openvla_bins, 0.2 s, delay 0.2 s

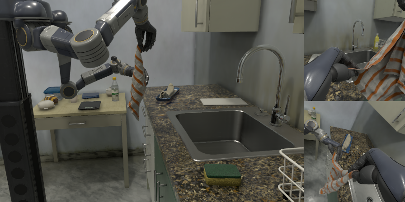R -48 -235 1100, -12 89 44, 44 -35 83, 0, tips 14 47 123, 23 51 126, 2 48 125, -13 47 122, -28 49 109. L -49 -96 1311, 30 79 -54, -89 43 14, 0, tips 13 -47 124, 22 -51 126, 2 -53 127, -12 -47 121, -28 -49 109. Base. Camera 1334, -1 -96 -27

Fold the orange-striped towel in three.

129 143 123 123 156 132 0 128 128 128 128 128 128 128 128 128 128 128 128 128 128 128 125 121 133 146 114 138 0 128 128 128 128 128 128 128 128 128 128 128 128 128 128 128 128 128 128
